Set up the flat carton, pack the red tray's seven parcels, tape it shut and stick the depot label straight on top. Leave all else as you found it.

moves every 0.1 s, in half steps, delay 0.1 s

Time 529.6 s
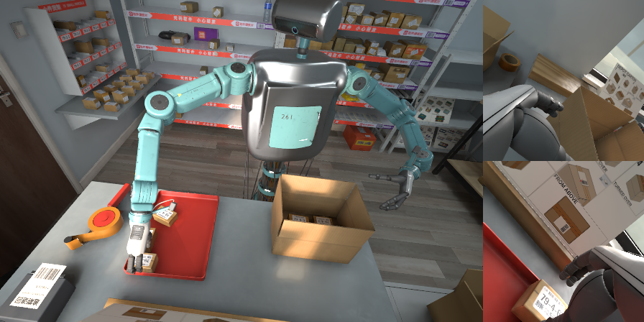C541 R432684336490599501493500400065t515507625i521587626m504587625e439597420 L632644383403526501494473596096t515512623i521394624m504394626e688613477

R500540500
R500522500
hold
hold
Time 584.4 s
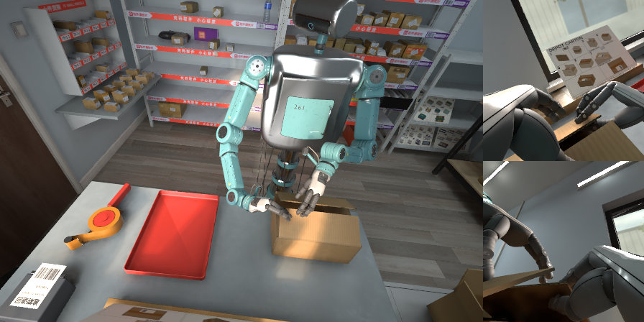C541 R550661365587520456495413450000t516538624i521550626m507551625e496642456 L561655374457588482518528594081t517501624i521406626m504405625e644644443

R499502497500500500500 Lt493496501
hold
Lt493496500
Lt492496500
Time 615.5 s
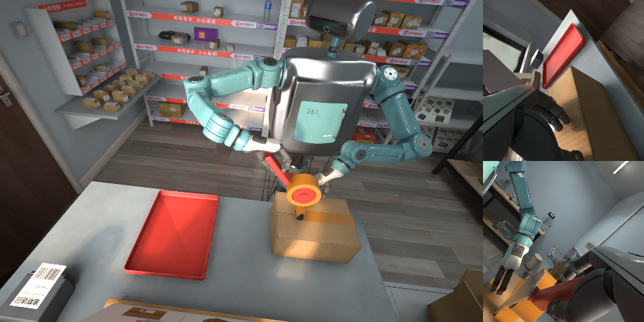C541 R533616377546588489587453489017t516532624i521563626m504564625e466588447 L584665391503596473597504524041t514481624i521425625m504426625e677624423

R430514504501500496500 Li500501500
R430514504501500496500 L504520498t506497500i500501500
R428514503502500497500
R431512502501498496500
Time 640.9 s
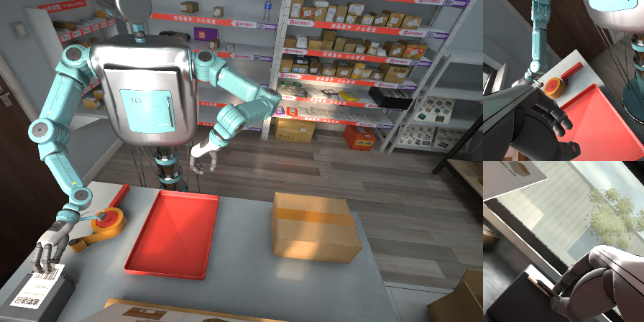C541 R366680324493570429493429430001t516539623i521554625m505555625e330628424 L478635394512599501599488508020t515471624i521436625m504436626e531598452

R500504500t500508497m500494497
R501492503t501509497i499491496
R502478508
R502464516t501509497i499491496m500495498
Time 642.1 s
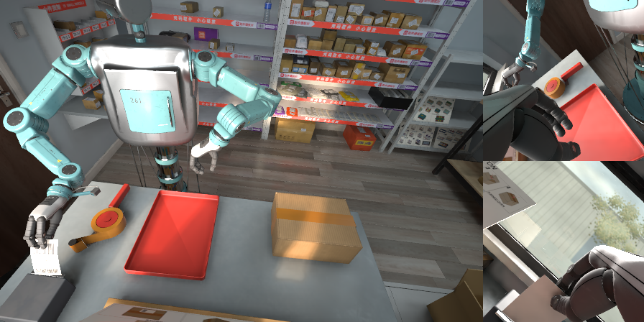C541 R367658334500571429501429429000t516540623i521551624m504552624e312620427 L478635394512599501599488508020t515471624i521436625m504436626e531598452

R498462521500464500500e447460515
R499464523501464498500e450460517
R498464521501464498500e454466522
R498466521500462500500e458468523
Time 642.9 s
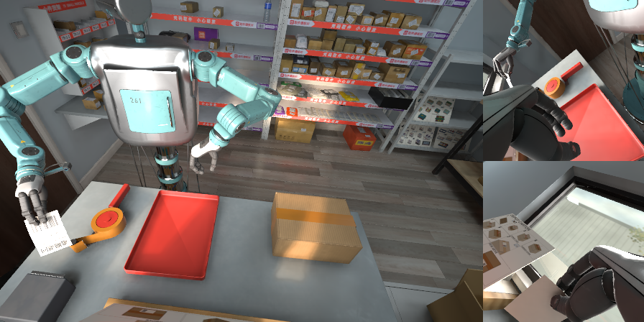C541 R368641344537571440538429441000t516540623i521551624m504552624e292606436 L478635394512599501599488508020t515471624i521436625m504436626e531598452

R499494504
hold
hold
B500501500
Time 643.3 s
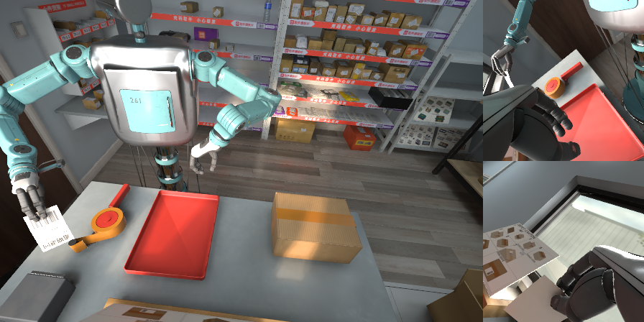C541 R368640344540571442540429441000t516540623i521551624m504552624e291606437 L478635394512599501599488508020t515471624i521436625m504436626e531598452

B500504500
B501511500
B502519500
B503526500
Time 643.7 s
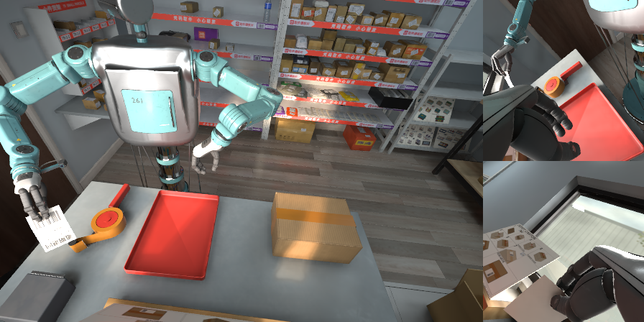C541 R372640344540571442540429442000t516540623i521551624m504552624e296606437 L482635394512599501599488508020t515471624i521436625m504436626e536598452

B503533500
B504540500
B504546501
B505551501
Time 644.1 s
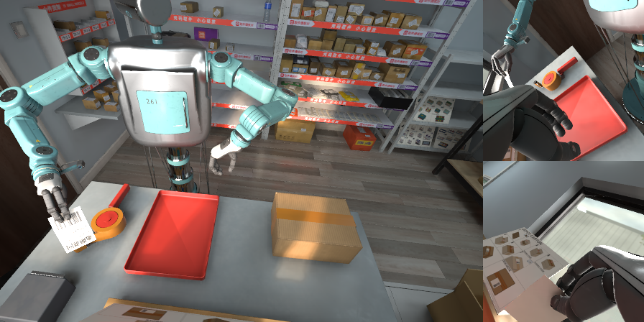C541 R387640344540571442540429442000t516540623i521551624m504552624e308606437 L497635394512599501599488508020t515471624i521436625m504436626e548598452

B505555500
B506559500
B506563501
B506566501
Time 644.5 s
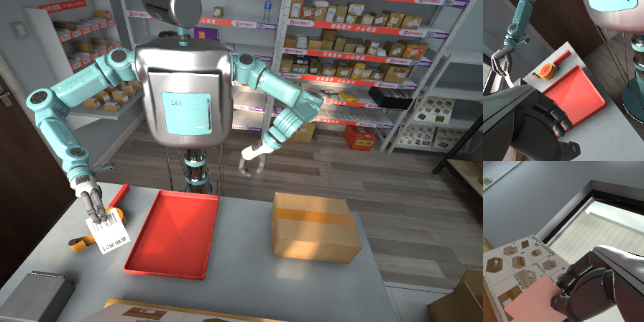C541 R417640344540571442540429442000t516540623i521551624m504552624e340606436 L526635393512599501599488509020t515471624i521436625m504436626e580598452

Rt500509497 B506568501
B506569500
B506569500
B507568501
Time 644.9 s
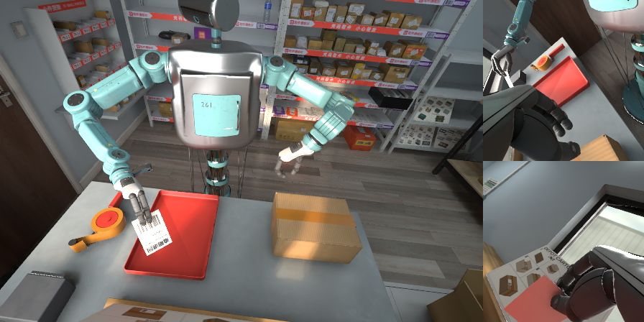C541 R448640343540571442540429442000t516541623i521551624m504552624e371606436 L558635393512599501599488509020t515471624i521436625m504436626e611598452

B507566501
B506564501
B505561500
B505557500
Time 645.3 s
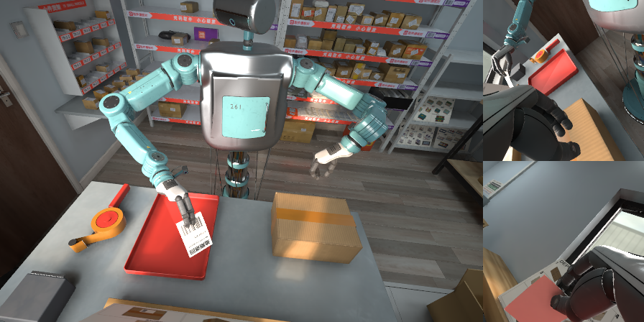C541 R478640343540571442540429442000t516541623i521551624m504552624e400606435 L587635393512599501599488509020t515471624i521436625m504436626e640598452

B505553500
B505547501
B504541501
B503535500
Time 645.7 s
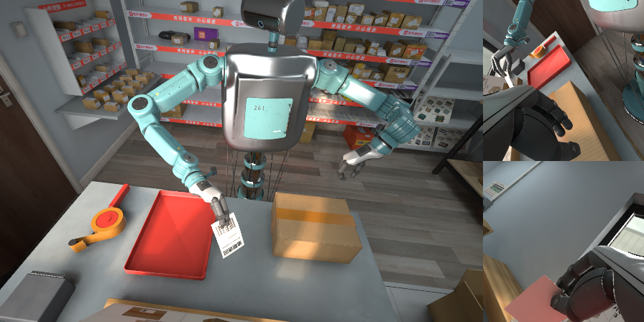C541 R500640343540571442540429442000t516541623i521551624m504552624e422606435 L609636393512599501599488509020t515471624i521436625m504436626e662598452

B502528500
B502521500
B502513500
B501506500
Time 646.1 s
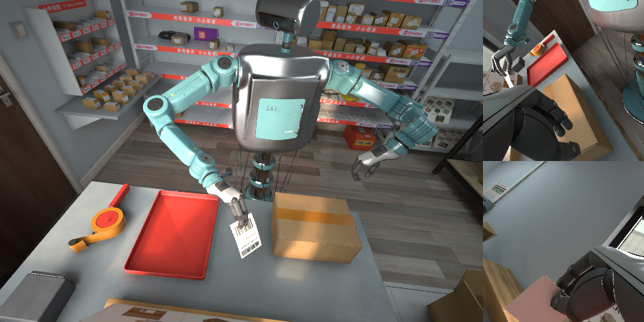C541 R510640343540571442540429442000t516541623i521551624m504552624e432606435 L619636393511599501599488509020t515471624i521436625m504436626e672598452

hold
hold
hold
hold
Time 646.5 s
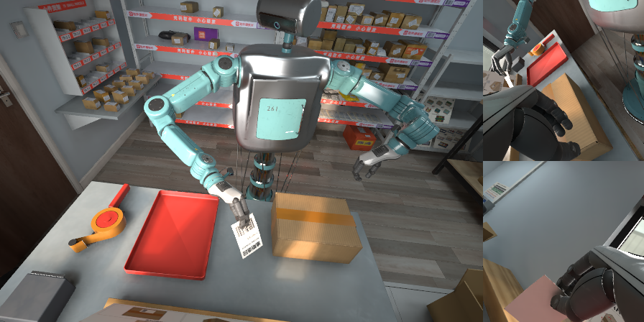C541 R510640343541571442540429442000t516541623i521551624m504552624e432606435 L619635393512599501599488509020t515471624i521436625m504436626e672598452

R537486520497486501500 L503506492500502500500
R571472542496470499500 L502512487500506500500
R587466550496464499500 L502514482500506500500
R589470550496464499500 L502514482500506500500
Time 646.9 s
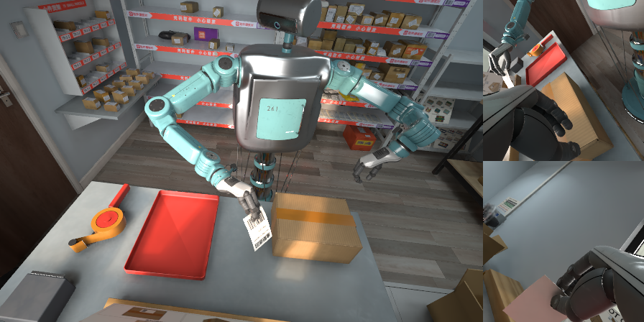C541 R520637349548570447548428449000t516541623i521551624m504552624e433606434 L619637391512599501599488507020t515471624i521436625m504436626e671598451

R589476550496464499500 L503514481500508500500
R591484551496462499500 L502514482500508500500
R591492551497462501500 L502512482500506500500
R591500551500464500500 L503512481498506499500
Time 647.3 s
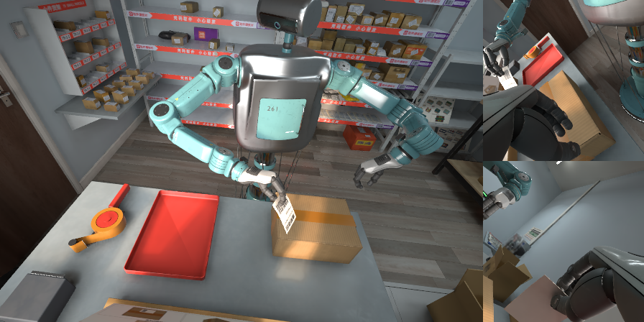C541 R542632362562568462561427469000t516541623i521551624m504552624e440610429 L620640387511599500599489501020t515471624i521436625m504436626e668600447

R591508551500466500500 L503514481498506499500
R591518551502466501500e555534474 L502514482500506500500
R589526550503468502500e563534474 L502514482501506498500
R588530548505470503500e566530476 L502514482501508498500
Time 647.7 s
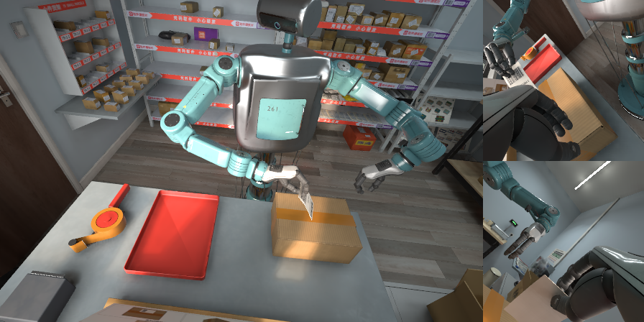C541 R562636373569569479567428484000t516541623i521551624m504552624e452616423 L621643383512599500599488496020t515471624i521436625m504436626e665601443

R589534547505470503500e572528478 L502512482500508500500
R583536545505472503500 L503512485500506500500
R551524529503484502500 L502508489
hold
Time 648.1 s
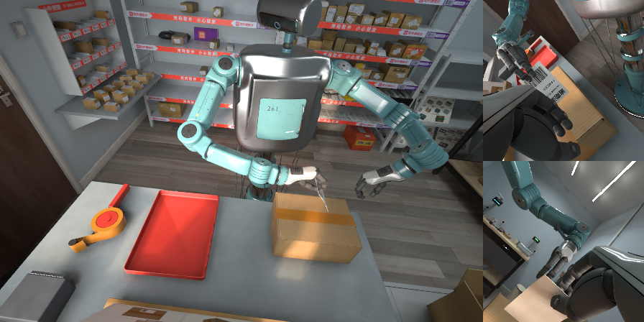C541 R578642383570571494571430494000t516541623i521551624m504552624e465621419 L621646380512599500599488492020t515471624i521436625m504436626e662602440

R500500500t499508497m500496498
R498498499
hold
hold
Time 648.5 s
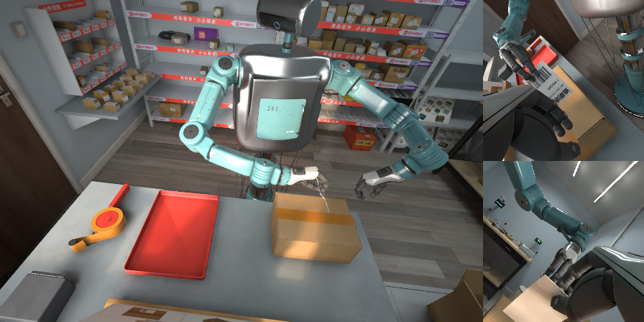C541 R578642383570571494571430494000t515540623i521551624m504552624e465620419 L621646380512599499599488492020t515471624i521436625m504436626e662602440

hold
R498500499
hold
hold
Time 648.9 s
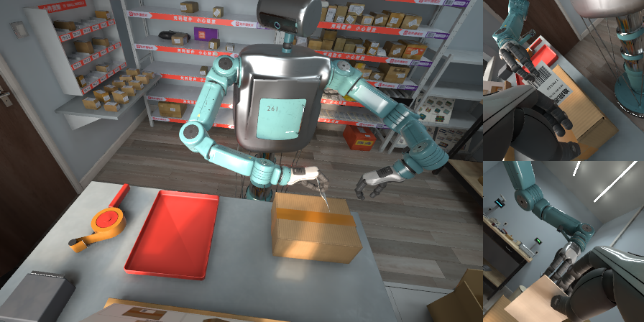C541 R578642382570571494571430494000t515540623i521551624m504552624e465620419 L621646380512599499599488492020t515471624i521436625m504436626e662602440

hold
R502518501
R504534501500504500500
R503540502
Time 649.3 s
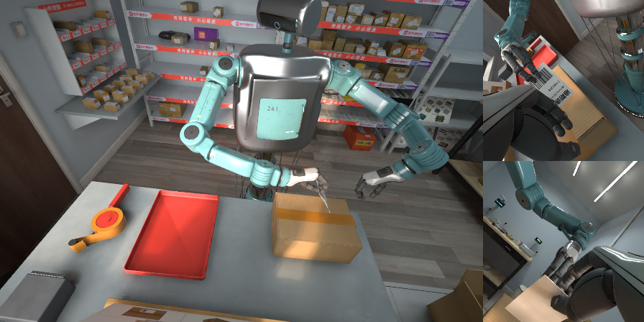C541 R578646382570571493571430493000t515540623i521551624m504552624e466623420 L621646380512599499599488492020t515471624i521436625m504436626e662602440

R496540502500504500500
R486542503 L499502502
R480540501 L496506499
R480540501 L487518501
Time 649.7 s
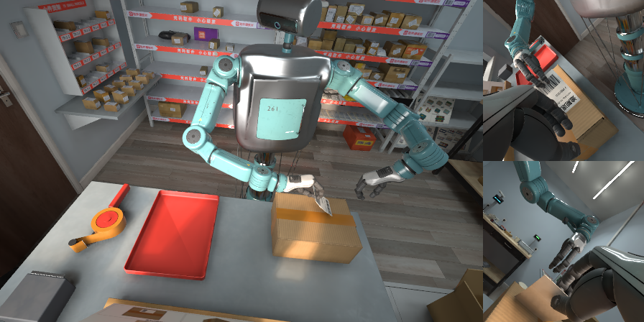C541 R577653383570571492570429492000t515540623i521551624m504552624e467627423 L621646380512599499599488492020t515471624i521436625m504436626e662602440

R483538501 L482530502
R484536502 L478538505
R487532501 L476536503
R492520502 L483524503
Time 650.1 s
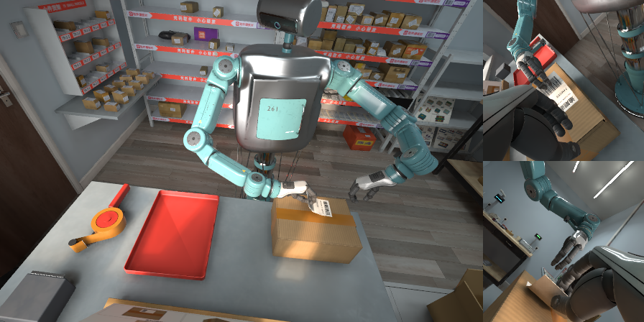C541 R573662383570571492570429492000t515540623i521551624m504552624e466633429 L616653380512599500599488492020t515471624i521436625m504436626e660605440

R497506501
hold
L500500500
hold
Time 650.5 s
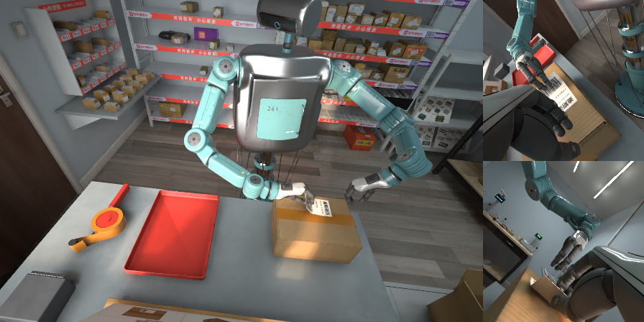C541 R572663383570571492570429492000t515540623i521551624m504552624e467633429 L616654380512599499599488492020t515471624i521436625m504436626e660606440

hold
L466514501
L432528505
L423534507
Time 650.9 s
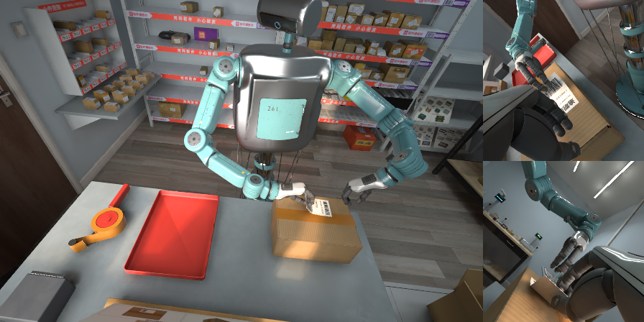C541 R572663383570571492571430492000t515540623i521551624m504552624e467633429 L611656381512599500599488492020t515471625i521436625m504436626e659607440

L433532506
L452528504
L466526504
L482522502e494504498
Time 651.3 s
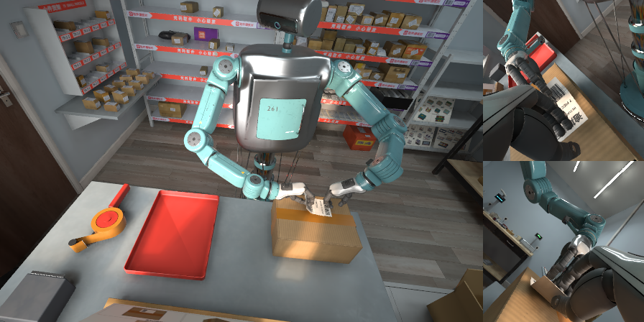C541 R572663383570571492571430492000t515540623i521551624m504552624e466633429 L598663382512599500599488492020t515471624i521436625m504436626e653611437

Rt500506498i499495498 L490520501
Rt500502499i500498499m500499499
Rt500499500i500501500m500501500 L500508500
Rt500499500i500502500m500502500 Li500498501
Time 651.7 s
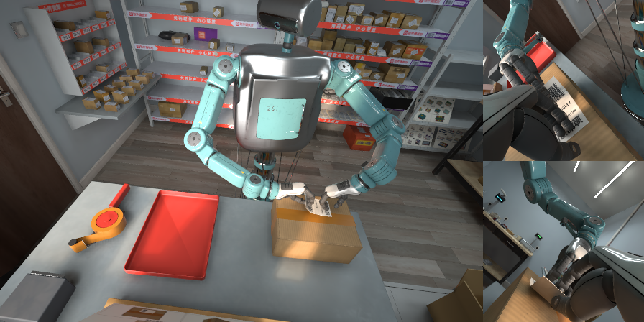C541 R572663383570571492570430492000t515539623i521552624m504552624e467633429 L596665382512599499599488492019t515471625i521438625m504437625e652612436

Rt500498500i500502500m500502500 Li500497501
Rt500497500i500503500m500503500 Lm500498501
Rt500496500i500503500m500503500 Li500496502m500497501
Li500495502
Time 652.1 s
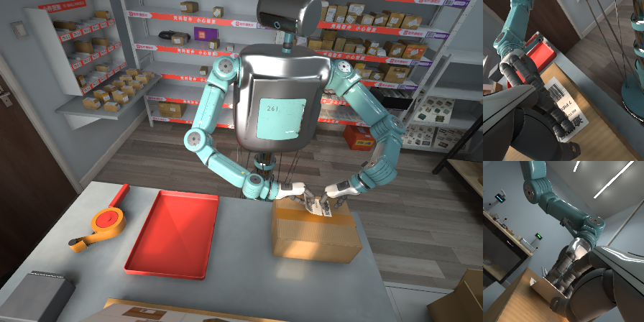C541 R572663383570571492570430492002t515537623i521554624m504555624e467633429 L596665382512599499599488492019t515471625i521438625m504437625e652612436

Rt500497500
Li500494501
R498502499 L503508499498500499500i500493501
R483500501 Lm499498500
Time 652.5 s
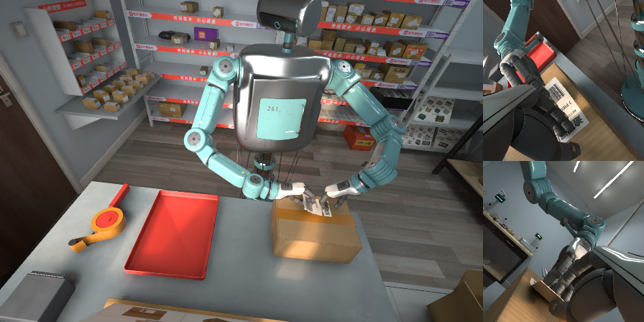C541 R572663383570571492570430492007t515534623i521556624m504556624e466633429 L596665382512599499599488492019t515471625i521438625m504436625e652612436

R463500502t500501500
R448500502 Li500494501
R441498502 Li501497501m500501500
R443498503t500500501i500503501m500504501 Li501498501
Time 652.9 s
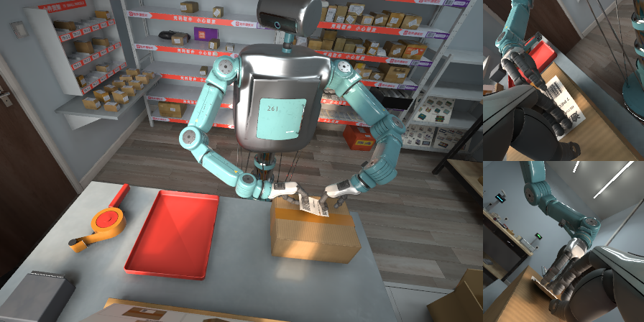C541 R562663384570571492570430492006t515535623i521556624m504556624e459632432 L596665382511599499599489492022t515471625i521434625m503434625e652612436

R445502504t500499501i500504501
R457506503t500498501i500504501m500504501
R470512502 L499510502
R486510500i500502500 L486510503i500498501
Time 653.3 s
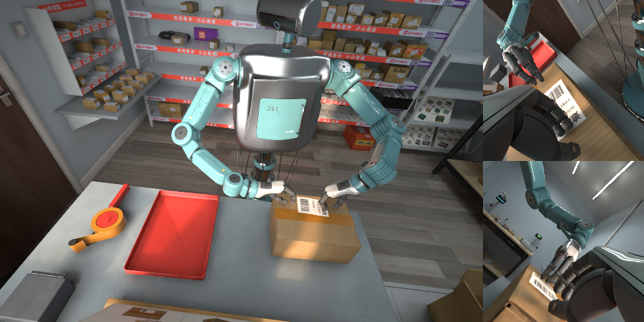C541 R553664385570571492570429492012t515534624i521560625m504561625e453632436 L595665382511599499599489492021t515471625i521435625m504435625e652612436

R494506498 L472510506
Rt500498501 L458508506
Rt500497501 L451506506i500492502m501499501
R500504500t500496501 L449506505i500491502
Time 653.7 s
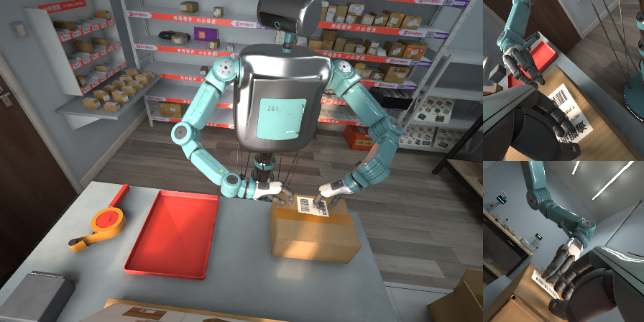C541 R552664385570571492570429492010t515536624i521561625m504561625e453632436 L588665383512599499599488492018t515471625i521440625m504437625e648613434

Rt500495501 L449506505i500491502
Rt500494501 L449508505i500490502m500498501
R500500500t500490501i500503500m500504500 L449506505t501502500i500486502m500495501
R500484500t500483501i500508500m500508500 L461486505t501505500i500482502m500491501
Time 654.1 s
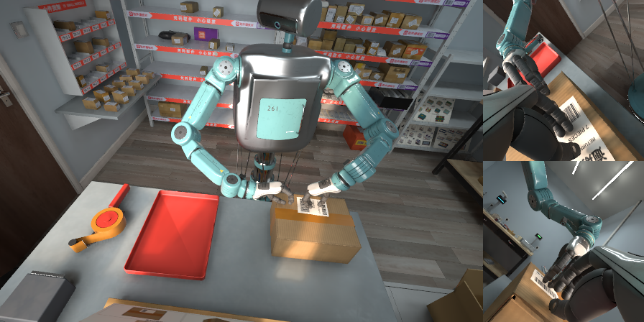C541 R552664385570571492570429492011t515535623i521561625m504561625e453632436 L579665383512599499599488492019t515471625i521439625m505437625e644614432

R494466501t500482501 L479462503i500483501m500491500
R480448501t499486501 L520440499t500503500i500496500m500497500
R465438503t500499500 L558430495i500505499
R453438505t500505500 L579428492i500508499m500502500
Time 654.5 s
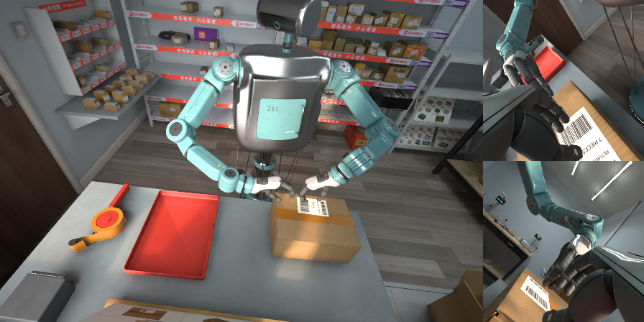C541 R548655385570571492571430492037t515517625i521569625m504569625e446626436 L580654383512599498599488492034t515476625i521425626m505429626e646610431

R449440505 L585430491e549458513
R447440504t500504500 L587432492i500503500e546456514
R449440505 L587432492
R449440505 L587432492
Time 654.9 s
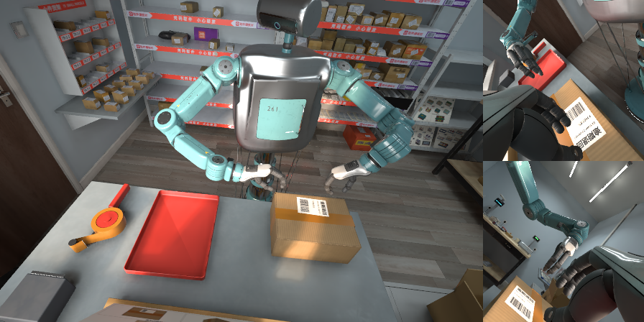C541 R537641386570571492571430492030t515524625i521569625m504569625e436617439 L599639382512599498599488492031t515476625i521430625m505430626e656602434

R452446504 L581436494
R470466502 L551460495
hold
hold
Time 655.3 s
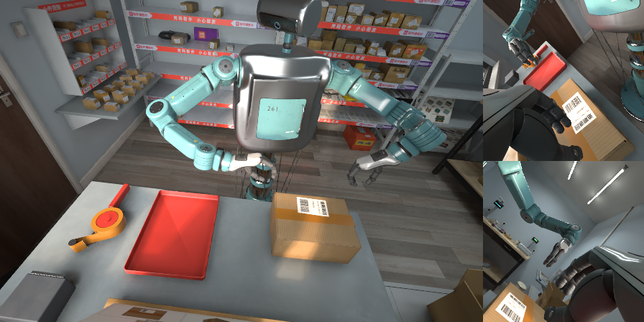C541 R530634387570571492571430492030t515524625i521569625m504569625e431612441 L610630381512599498599488492031t515476625i521431626m505430626e660597436

hold
R500500500 L500500500
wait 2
R499500502
hold
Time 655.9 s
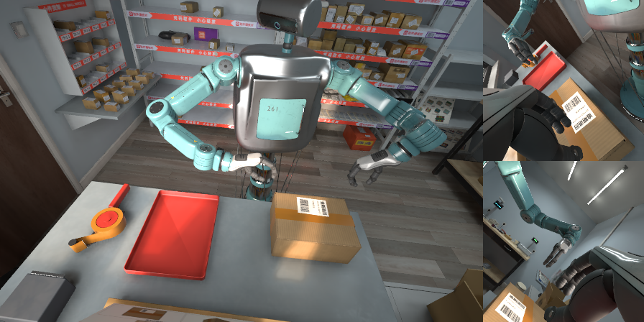C541 R530634386570571492571430492030t515524625i521569625m504569625e431612441 L610630381512599499599488492031t515476625i521431626m505430626e660597436

hold
hold
L476538501t500495500i500505500m500505500
L452578504t500492498i500505499m500503499
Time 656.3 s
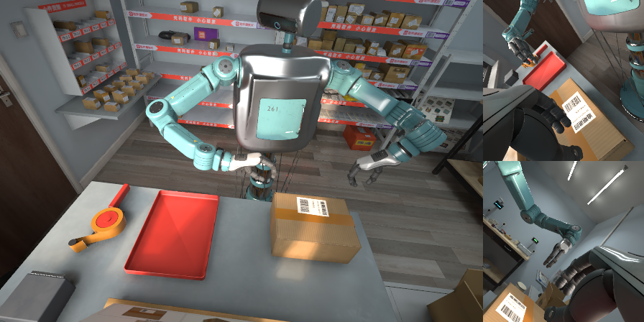C541 R530634387570571492571430492030t515524625i521569625m504569625e431612441 L608633381512599499599488492029t515475625i521432626m505431626e659598436

L441594506t500498500i500502500m500502500
L442592505t500496499i500503499m500502499
L443590506t501488497i500509498m500505499
L451584506t500499500i500501500m500501500e473534497
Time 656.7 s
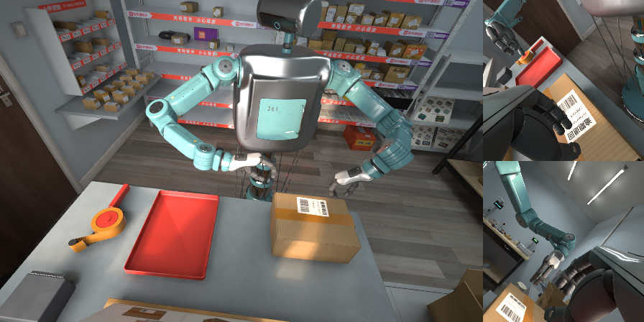C541 R530634387570571492571430492030t515524625i521569625m504569625e431612441 L596653382512599499599488492017t516468623i521438624m505435625e653608435

L466564504t501493498i500505499m500503499
L482546502t499507502i500495501m499499501
L492534502i500497501
L499528502t499506502
